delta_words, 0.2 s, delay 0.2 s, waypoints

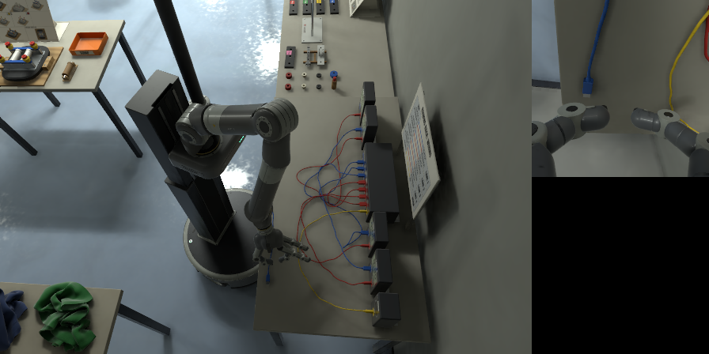R -80 1425 454, 17 89 -42, 98 -12 14, 21, tips 0 -23 158, 30 125 157, 0 21 160, -30 124 157. Base. Camera 1507, -7 86 51, 100 8 0

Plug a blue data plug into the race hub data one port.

R left 24 down 12 near 4 cw 6 close 1t500500500i500500501m500500500r500500500 B500500500
